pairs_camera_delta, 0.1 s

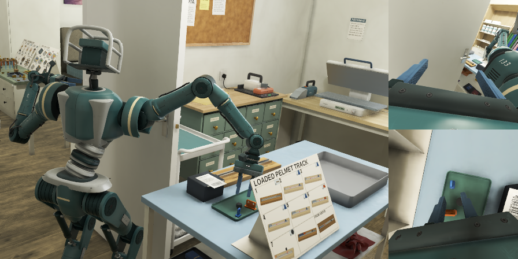R 194 250 1561, -23 97 -9, -93 -19 32, 34. L -606 -238 2024, 99 14 6, 2 29 -96, 110. Base. Camera 796, 8 -95 -31

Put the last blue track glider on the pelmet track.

R: position x=-7 y=+12 z=-22 rotation rx=-0.8 ry=+8.7 rz=+2.9 | L: position x=+0 y=+0 z=+0 | base forward=+0 left=+0 turn_left=+0.0
